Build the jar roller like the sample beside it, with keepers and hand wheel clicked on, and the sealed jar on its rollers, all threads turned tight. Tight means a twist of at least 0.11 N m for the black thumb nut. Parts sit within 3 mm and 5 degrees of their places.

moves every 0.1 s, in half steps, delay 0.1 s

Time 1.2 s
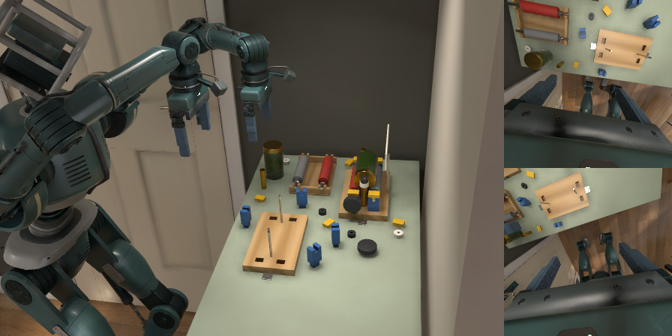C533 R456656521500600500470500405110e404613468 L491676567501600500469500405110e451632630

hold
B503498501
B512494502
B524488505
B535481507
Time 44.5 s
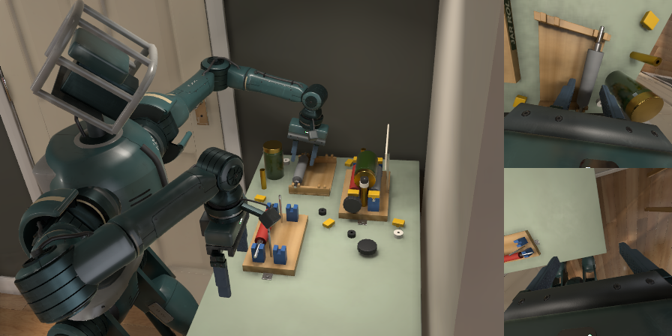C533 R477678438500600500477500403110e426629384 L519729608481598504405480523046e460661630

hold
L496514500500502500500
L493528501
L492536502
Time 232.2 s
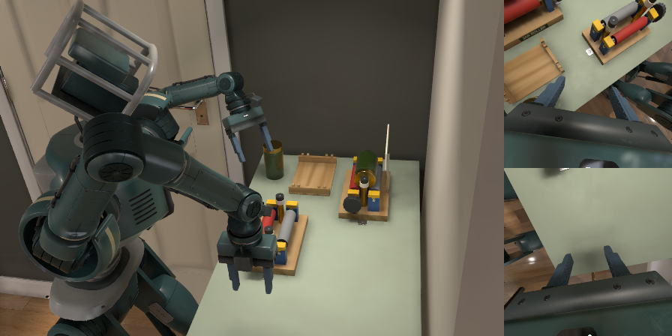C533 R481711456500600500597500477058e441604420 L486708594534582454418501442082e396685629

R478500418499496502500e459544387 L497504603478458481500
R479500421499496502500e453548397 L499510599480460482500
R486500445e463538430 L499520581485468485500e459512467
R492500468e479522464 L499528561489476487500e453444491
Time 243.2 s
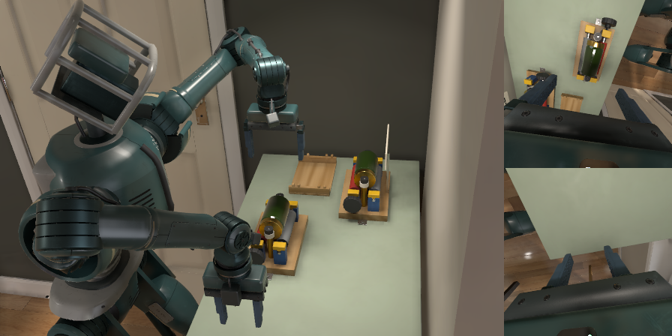C533 R477711438500600500598500480058e430615396 L500678535500600500403500524110e481634607

hold
hold
hold
hold
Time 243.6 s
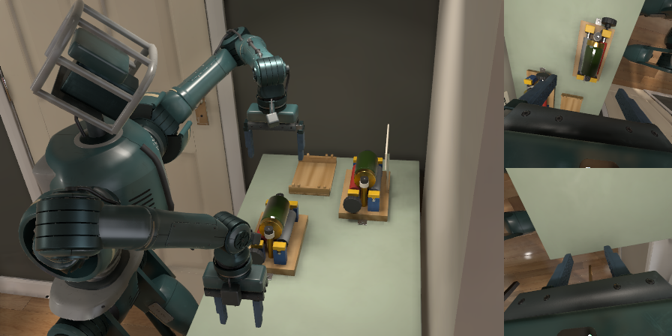C533 R477711438500600500598500480058e430615396 L500678535500600500403500524110e481634607

hold
hold
hold
hold
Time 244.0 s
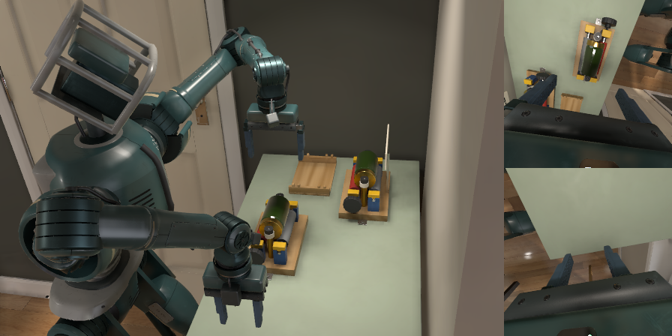C533 R477711438500600500598500480058e430615396 L500678535500600500403500524110e481634607

done
